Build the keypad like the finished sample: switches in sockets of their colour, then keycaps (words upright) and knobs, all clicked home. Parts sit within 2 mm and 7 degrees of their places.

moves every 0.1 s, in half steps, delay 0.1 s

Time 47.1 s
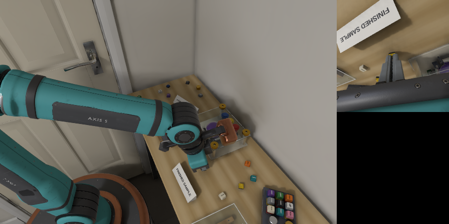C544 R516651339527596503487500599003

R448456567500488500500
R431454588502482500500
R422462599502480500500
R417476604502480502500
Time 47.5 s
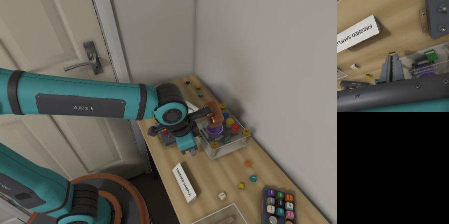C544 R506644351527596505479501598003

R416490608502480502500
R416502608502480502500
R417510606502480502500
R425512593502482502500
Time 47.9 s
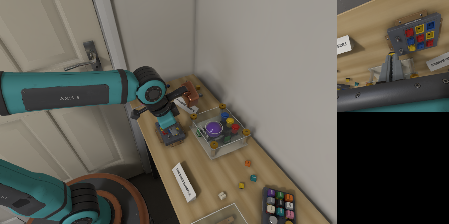C544 R491642370527596508467501594003

R442512572502488502500
R463510546
R481512523502498500500
R493512507
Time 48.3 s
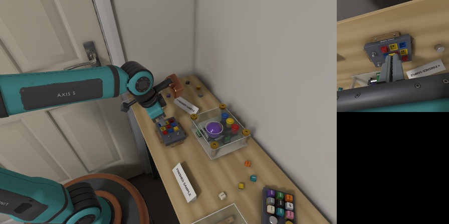C544 R482644382525596510461500592003

hold
R500502498
hold
hold
R498510498
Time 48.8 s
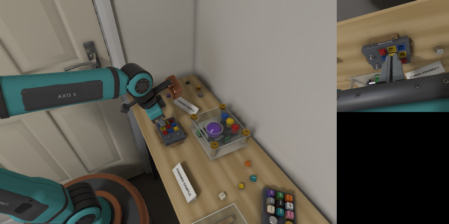C544 R481646383526596511461500592003

R498522498
R498526498
R498520498
R498518498
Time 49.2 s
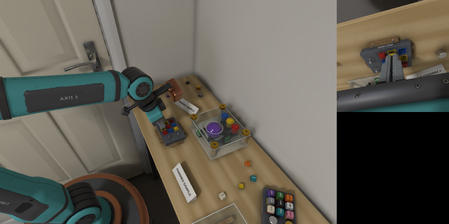C544 R481650383526596511461500592003

R498520498
R498522500
R498528500
R500514500
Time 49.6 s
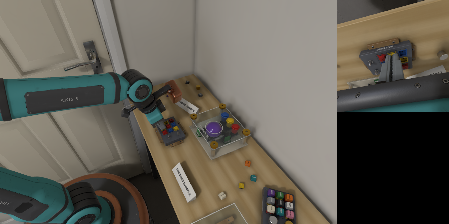C544 R481651383527596511461500592003

R500502498
R500498498
R498498498498500502500
hold
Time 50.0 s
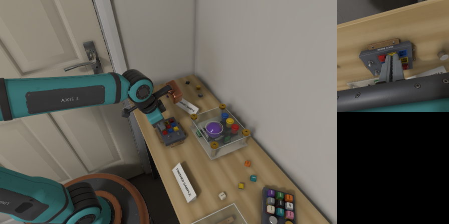C544 R481651383526596511461500592003

hold
R498498500500500500510
R498498500500500500506
hold
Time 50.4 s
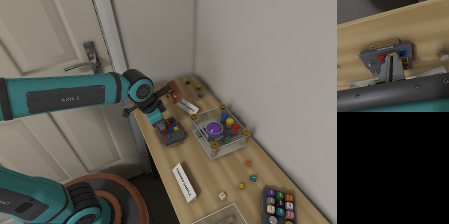C544 R481651383526596511461500592012

R500498498
R500494498
R500478498
R500462498
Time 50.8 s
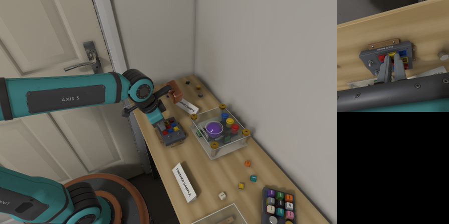C544 R481651383526596511461500592007

R508458489
R521462477500504500500
R545458453500512500500
R569450433500520500500
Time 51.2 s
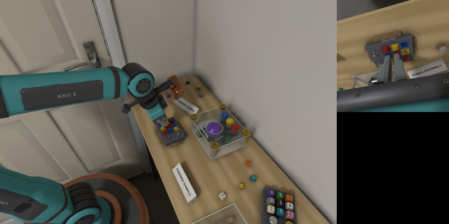C544 R484644380526596510462500592007

R588446414500528500500
R598452402500532500500
R605466395498534500500
R609478392498534498500
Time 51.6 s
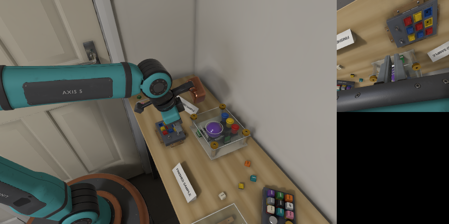C544 R500635365526596507478499598007

R609492392498534498500
R608502390498534498500
R607516390498534498500
R607526392498534498500
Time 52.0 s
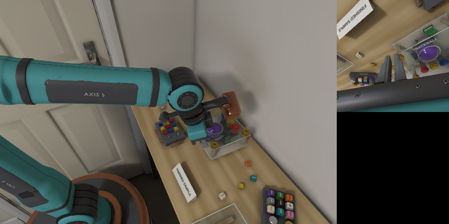C544 R519634346527596501499499600007

R600538400498532498500
R591544409498528500500
R568540431498520498500
R547530452
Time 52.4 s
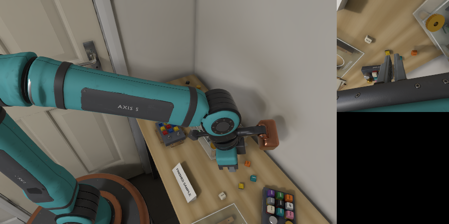C544 R537641329526596496517500598007

R523516476500504498500
hold
hold
hold
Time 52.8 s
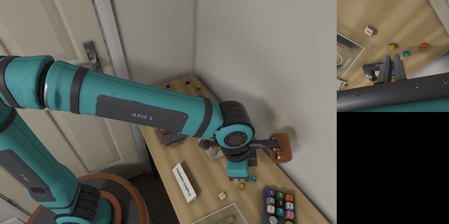C544 R542644325527596495520500598007

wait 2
R500516500
R502534500
R506548497
R506546497
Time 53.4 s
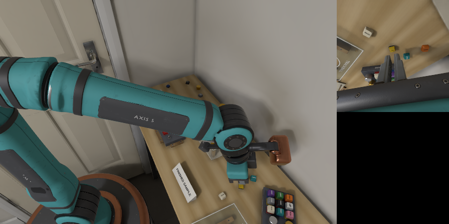C544 R542648325527596495520500598007

R504534497
R500524500
hold
hold
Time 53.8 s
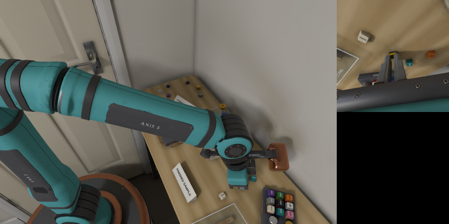C544 R543655324527596495520500598007

R498500500
hold
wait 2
R498500500500500500493
hold
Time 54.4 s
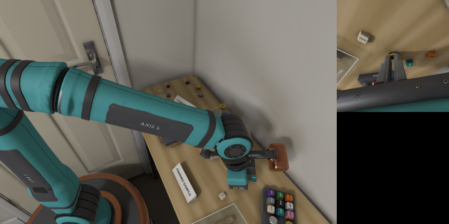C544 R543655324527596495520500598007

hold
hold
R498492500
R498476500
R491460507500502500500
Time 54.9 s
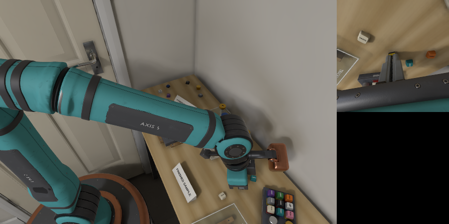C544 R543655324527596495520500598003

R481450519500504500500
R462438540500514500500
R443416563500528500500
R424404585500540500500
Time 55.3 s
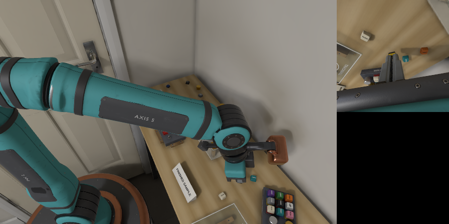C544 R541647327527596494523500597003

R412410599500546500500
R403432606500548500500
R398456615500548502500
R395478617500548502500
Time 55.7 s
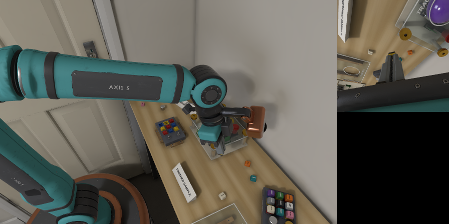C544 R528633341525596487545500589003

R393494620500548502500
R391510620502550502500
R393526620502550502500
R396546615502548502500
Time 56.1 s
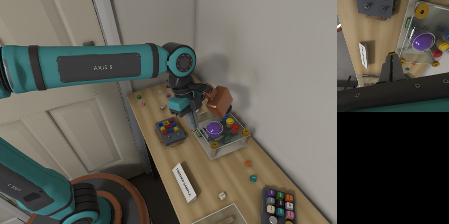C544 R507629364520596479572500569003

R402564610500548502500
R415568594500540502500
R434560573503528504500
R458544545
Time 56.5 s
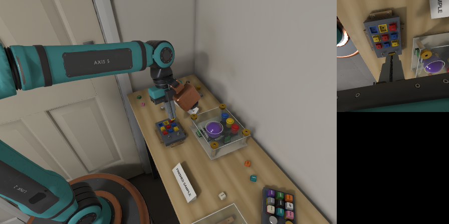C544 R490639384513596474589499545003

R479530521502504502500
R493518505
R498508500
hold
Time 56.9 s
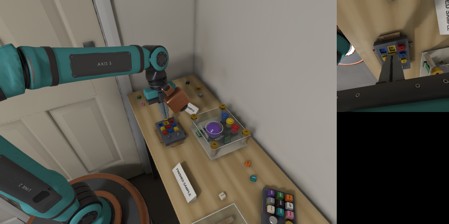C544 R484645390511596474592500540003

hold
hold
R498510498
R498522498
R498526498
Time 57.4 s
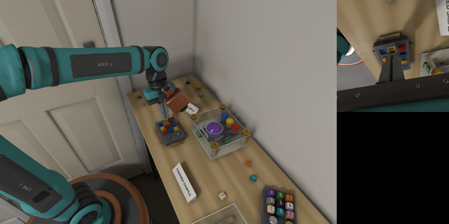C544 R484646390511596475592500540003

R500522500
R500518500
R500520498
R498522498
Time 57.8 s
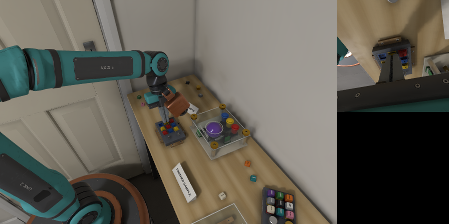C544 R484651390511596474592500540003

R498526498
R498514498
R498502498
R498498498
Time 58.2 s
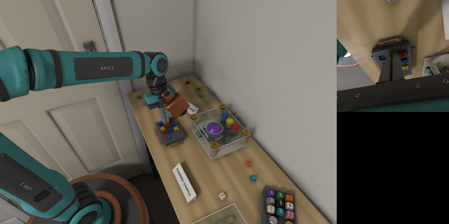C544 R484651390512596474592499540003

hold
hold
R498498498500500500510
R498498498500500500506
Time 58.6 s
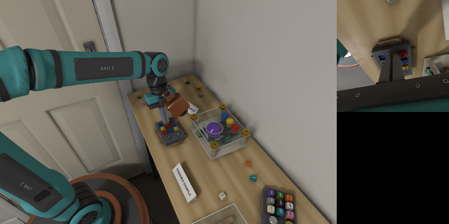C544 R484651390511596475592500540003

hold
hold
R500494500
R500478500
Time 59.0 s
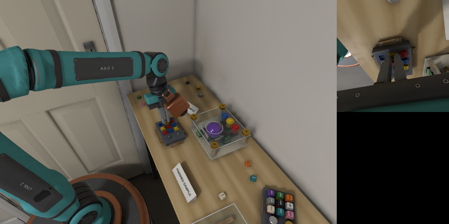C544 R484651390511596474592500540007

R498462502
R500462516502498502500
R502474538507494505500
R508482578518486509500
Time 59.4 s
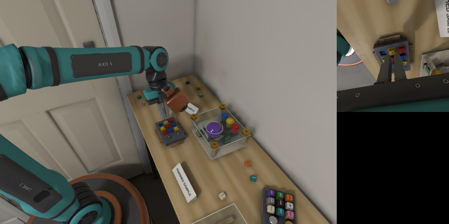C544 R484646391511596475591500540007

R509484610531478515500
R511484634538470521500
R512488642542468524500
R512496646540466526500
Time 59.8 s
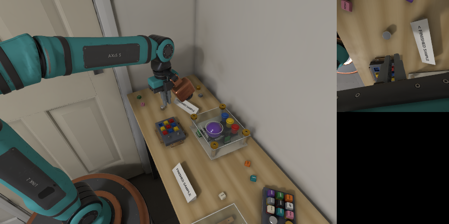C544 R486643411503600493585501553007

R512502646541466528500
R512508644537468531500
R513510636535470529500
R511510608526478522500
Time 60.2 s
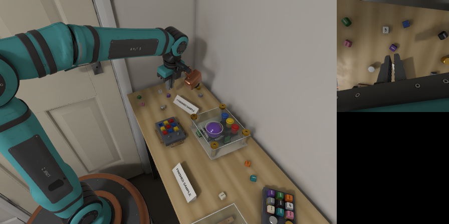C544 R488644437484598515572501570007

R508508576516486514500
R502504538509494507500
hold
hold
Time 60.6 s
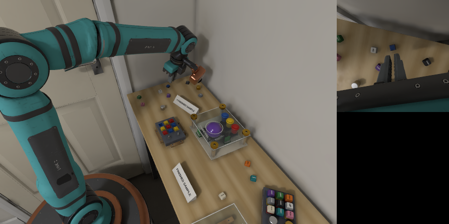C544 R489646450474594522565501576007

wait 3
R500498498
hold
hold
R494514503
R487530508
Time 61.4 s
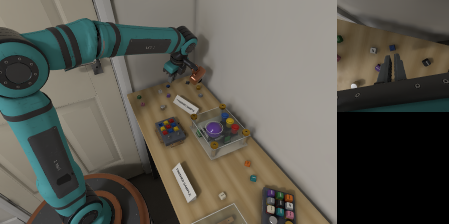C544 R489646450474594522565500576007

R482542513
R482540513
R487530510
R492520503
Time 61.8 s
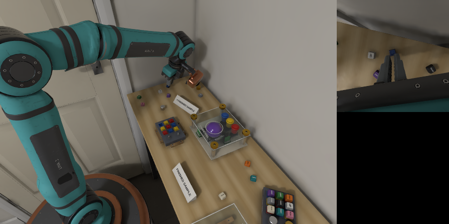C544 R487652452474594522565500576007

hold
R500502498
hold
hold
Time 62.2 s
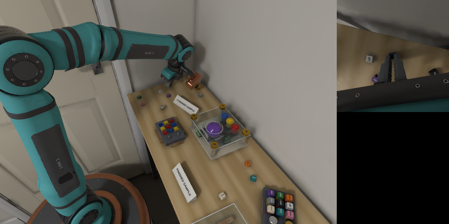C544 R486655453474594522565500576007

hold
hold
R500500498500500500493
hold
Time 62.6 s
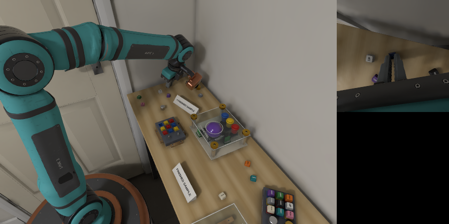C544 R486655453474594522565500576007

hold
hold
R498492500
R498476500
R498464488
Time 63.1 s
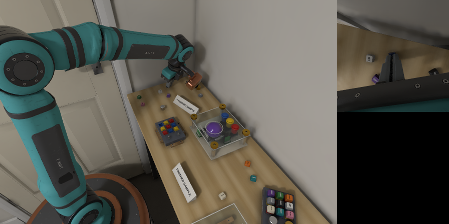C544 R486655453474594522565500576003

R497460468500502500500
R492460434500510500500
R488452397500520500500
R483452365500528500500
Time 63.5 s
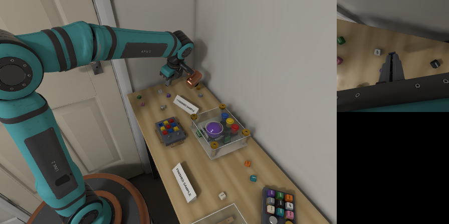C544 R485648446475594523568500573003

R482460347500532500500
R482478343498532500500
R481490341498532500500
R481502339498532500500
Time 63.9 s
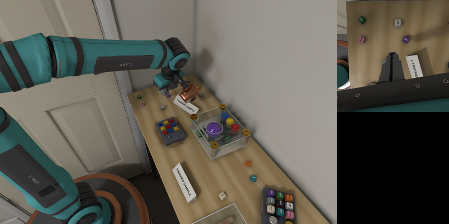C544 R483642419479594528581500559003

R481510341498532498500
R484514359498528498500
R487514393498518498500
R492512432498510500500
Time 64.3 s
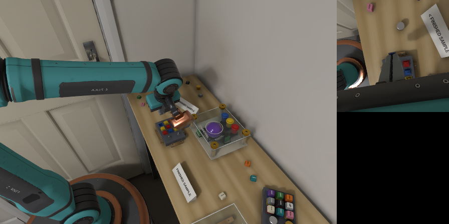C544 R480644393486594532591500542003

R495514468
R498512488
hold
hold
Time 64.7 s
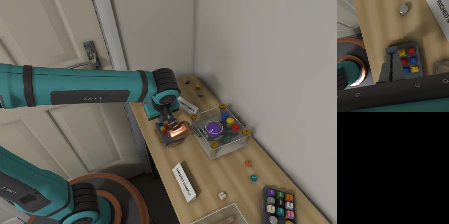C544 R479646387486594531592500540003

hold
R500510500
R500520500
R498526500
R498520498
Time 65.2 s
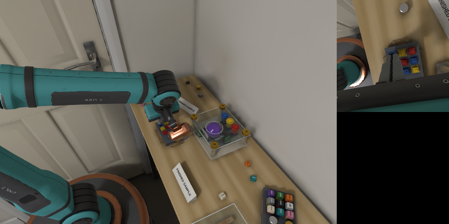C544 R480648387486594531592500540003

R498518498
R500520498
R500524500
R500524498
